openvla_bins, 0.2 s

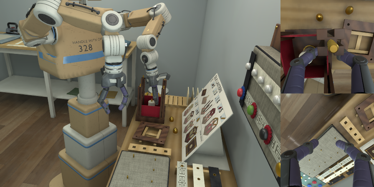R -96 55 838, -4 90 44, 83 -21 51, 36, tips 0 -26 146, 0 26 146. L 86 38 1179, 18 91 36, -13 39 -91, 14, tips 0 16 146, 0 -15 147. Base. Camera 668, 3 -90 -43

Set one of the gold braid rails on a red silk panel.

128 128 128 128 128 128 72 128 128 128 128 128 128 124 104 142 128 127 127 39 128 128 128 128 128 128 128 128 128
